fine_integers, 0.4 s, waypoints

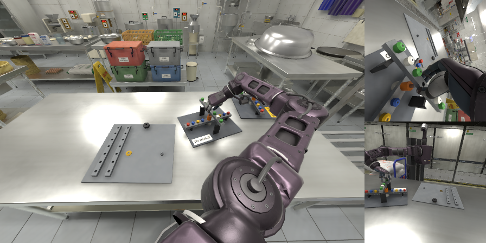R 296 -569 118, 32 -14 -94, 51 86 4, 18, tips 13 23 105, 20 53 106, 6 53 105, -9 36 47, -18 35 43. Base. Head -52 44. Camera 100 -69 534, 44 -56 -70, -79 -61 0
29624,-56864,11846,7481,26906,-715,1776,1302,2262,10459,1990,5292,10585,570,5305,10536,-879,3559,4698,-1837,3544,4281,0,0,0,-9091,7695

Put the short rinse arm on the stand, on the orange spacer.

29624,-56880,11118,7485,26906,-710,293,1389,3620,10069,1891,4653,10377,449,4702,10272,-848,3532,4709,-1792,3500,4287,3,-8,-2,-9087,7695
